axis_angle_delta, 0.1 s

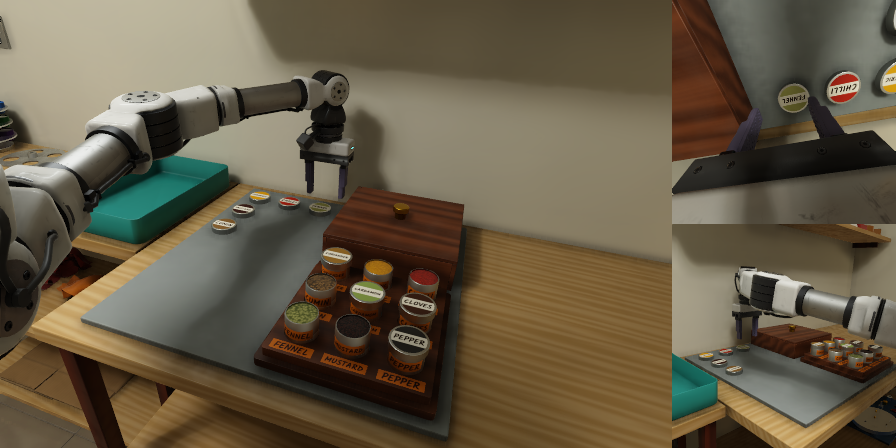R 896 -89 934, -1 -1 -100, -1 100 -1, 65. Base. Camera 104 -367 1302, 84 26 -48, 32 -94 5

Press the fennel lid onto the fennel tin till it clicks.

position: 0.8 0.4 -2.4; rotation: 0.21 -0.98 0.01 0.4
base: 0.0 0.0 0.0
